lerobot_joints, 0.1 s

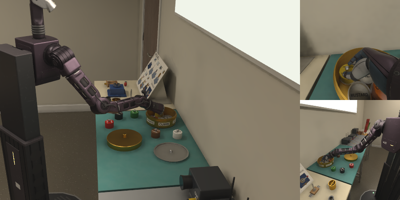R joints 20 25 0 67 10 -32 73, 615 -368 52, 64 34 -70, 50 -86 4, 13, tips 13 22 105, 13 57 106, 6 37 61, -8 35 54, -18 34 48. Torso joints 820. Base. Camera -813 -1425 883, 72 57 -40, 64 -77 5
{"j1.pos": 19.8, "j2.pos": 25.0, "j3.pos": -0.2, "j4.pos": 67.0, "j5.pos": 10.4, "j6.pos": -31.6, "j7.pos": 73.2, "grip.pos": 16, "thumb_x.pos": 12.9, "thumb_y.pos": 21.5, "thumb_z.pos": 104.7, "index_x.pos": 12.5, "index_y.pos": 57.4, "index_z.pos": 106.0, "middle_x.pos": 5.6, "middle_y.pos": 36.5, "middle_z.pos": 60.6, "ring_x.pos": -8.1, "ring_y.pos": 34.8, "ring_z.pos": 53.9, "little_x.pos": -18.4, "little_y.pos": 33.9, "little_z.pos": 47.8, "t1.pos": 819.7, "forward.pos": 0.0, "left.pos": 0.0, "turn_left.pos": 0.0}

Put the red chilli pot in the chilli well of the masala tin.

{"j1.pos": 19.3, "j2.pos": 25.7, "j3.pos": 0.3, "j4.pos": 71.1, "j5.pos": 10.7, "j6.pos": -35.4, "j7.pos": 73.5, "grip.pos": 16, "thumb_x.pos": 12.5, "thumb_y.pos": 21.8, "thumb_z.pos": 104.7, "index_x.pos": 12.3, "index_y.pos": 57.9, "index_z.pos": 106.0, "middle_x.pos": 5.6, "middle_y.pos": 36.6, "middle_z.pos": 62.0, "ring_x.pos": -8.1, "ring_y.pos": 33.8, "ring_z.pos": 55.5, "little_x.pos": -17.4, "little_y.pos": 32.9, "little_z.pos": 50.5, "t1.pos": 819.8, "forward.pos": -0.1, "left.pos": 0.1, "turn_left.pos": 0.0}
